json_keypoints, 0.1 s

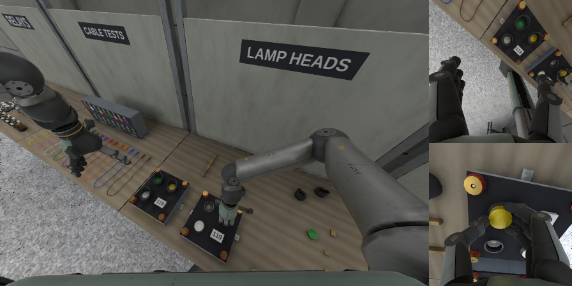R 352 -60 87, 0 0 -100, -98 21 0, 37, tips 0 -28 145, 23 15 147, 0 27 147, -23 14 147. L 425 382 390, -1 0 -100, 17 -98 0, 126, tips 0 76 145, 23 -74 147, 0 -74 147, -23 -74 147. Base. Camera 135 1 800, 69 -1 -73, -1 -100 0
{"right": {"points": [351.9, -60.4, 207.5, 379.4, -66.1, 87.4, 323.6, -54.0, 87.6], "thumb": [0.0, -27.9, 144.8], "index": [23.0, 15.1, 146.6], "middle": [0.0, 26.9, 146.7], "ring": [-23.0, 13.8, 146.6]}, "left": {"points": [425.7, 382.0, 510.1, 437.7, 309.6, 390.3, 412.2, 453.4, 389.9], "thumb": [0.0, 75.7, 144.9], "index": [23.0, -74.0, 146.6], "middle": [0.0, -74.0, 146.6], "ring": [-23.0, -74.0, 146.6]}, "base": [0.0, 0.0, 0.000]}

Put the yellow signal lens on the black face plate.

{"right": {"points": [352.0, -60.5, 203.3, 372.4, -64.8, 83.3, 330.8, -55.7, 83.4], "thumb": [0.0, -19.9, 142.8], "index": [23.0, 10.4, 144.7], "middle": [0.0, 21.8, 145.7], "ring": [-23.0, 8.8, 144.4]}, "left": {"points": [425.7, 381.8, 510.1, 437.8, 309.4, 390.4, 412.3, 453.2, 389.9]}}
